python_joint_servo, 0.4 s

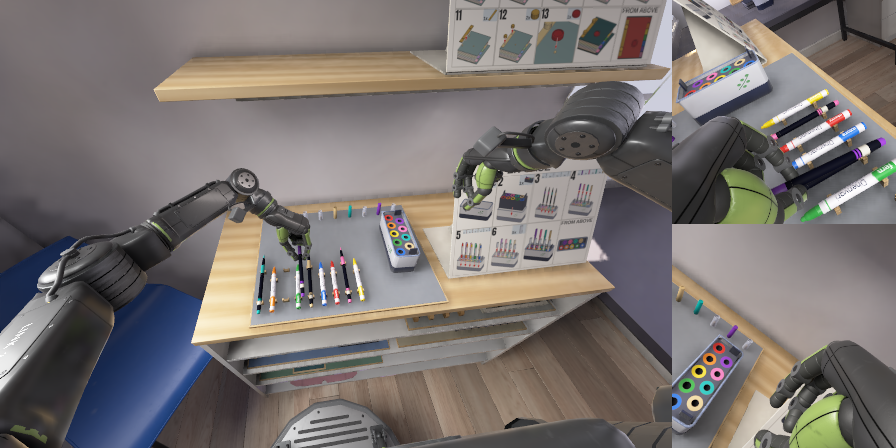R joints 95 78 -76 122 75 -79 45, 443 -320 275, 1 0 -100, 100 1 1, 13, tips 20 24 125, 21 61 126, 5 43 114, -9 34 64, -20 35 59. L joints 71 20 -77 59 116 -78 -60, 494 38 75, -29 -4 -96, 9 99 -7, 0, tips 24 -42 123, 22 -61 125, 5 -37 69, -9 -34 64, -20 -36 59. Torso joints 395. Base. Camera 103 -12 585, 69 -9 -72, -13 -99 0
right.servo_j([1.667, 1.354, -1.323, 2.132, 1.312, -1.373, 0.782])
right.gripper.move(0.013)
right.move_thumb(0.020, 0.024, 0.125)
right.move_index(0.021, 0.061, 0.126)
right.move_middle(0.005, 0.043, 0.114)
right.move_ring(-0.009, 0.034, 0.064)
right.move_little(-0.020, 0.035, 0.059)
left.servo_j([1.239, 0.353, -1.347, 1.027, 2.017, -1.364, -1.040])
left.gripper.move(0.000)
left.move_thumb(0.024, -0.042, 0.123)
left.move_index(0.022, -0.061, 0.125)
left.move_middle(0.005, -0.037, 0.069)
left.move_ring(-0.009, -0.034, 0.064)
left.move_little(-0.020, -0.036, 0.059)
torso.move(0.395)
base.move(0.000, 0.000, 0.000)

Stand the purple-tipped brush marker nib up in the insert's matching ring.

right.servo_j([1.667, 1.353, -1.323, 2.132, 1.311, -1.374, 0.783])
right.move_thumb(0.020, 0.025, 0.124)
right.move_ring(-0.009, 0.035, 0.064)
right.move_little(-0.019, 0.034, 0.060)
left.servo_j([1.257, 0.297, -1.291, 1.129, 1.929, -1.230, -1.137])
left.move_thumb(0.024, -0.051, 0.119)
left.move_index(0.021, -0.053, 0.122)
left.move_ring(-0.009, -0.033, 0.065)
left.move_little(-0.019, -0.035, 0.059)
